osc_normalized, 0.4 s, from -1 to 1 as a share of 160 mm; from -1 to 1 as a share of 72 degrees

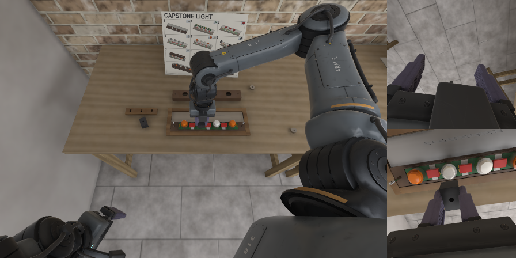R 392 -350 940, 0 -1 -100, -76 -64 0, 29. L 340 121 1077, 0 0 -100, 20 -98 0, 94. Base. Head -52 63. Camera 199 -50 1566, 28 -36 -89, -79 -62 0

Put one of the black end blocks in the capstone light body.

[-0.412, -0.417, -0.001, -0.002, 0.002, -0.014, 1.00, 0.000, 0.000, 0.000, 0.000, 0.000, 0.000, -1.00, 0.000, 0.000, 0.000, 0.000, 0.000]
